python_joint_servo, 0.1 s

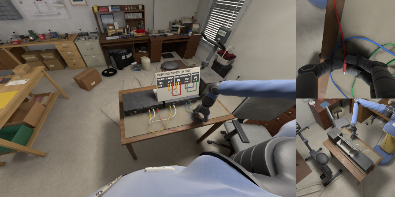R joints 89 80 -121 118 -64 -21 113, 487 -583 14, 2 -12 -99, 98 20 0, 4, tips 0 -17 159, 15 8 160, -15 12 160. Torso joints 776. Base. Camera 131 -27 809, 65 -15 -75, -23 -97 -1
arm.servo_j([1.557, 1.401, -2.117, 2.056, -1.120, -0.368, 1.981])
arm.gripper.move(0.004)
arm.move_thumb(0.000, -0.017, 0.159)
arm.move_index(0.015, 0.008, 0.160)
arm.move_middle(-0.015, 0.012, 0.160)
torso.move(0.776)
base.move(0.000, 0.000, 0.000)

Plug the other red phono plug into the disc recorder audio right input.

arm.gripper.move(0.002)
arm.move_thumb(0.000, -0.016, 0.158)
arm.move_index(0.015, 0.005, 0.160)
arm.move_middle(-0.015, 0.012, 0.161)
